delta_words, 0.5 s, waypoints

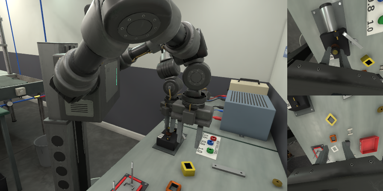R 150 283 440, 0 100 0, 87 0 -50, 44. L 138 379 695, 0 100 0, 52 0 -85, 26. Base. Camera 466, 1 30 95, 100 -4 0

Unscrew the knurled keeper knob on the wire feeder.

R right 0 L up 4 ccw 37 close 25 B500500500
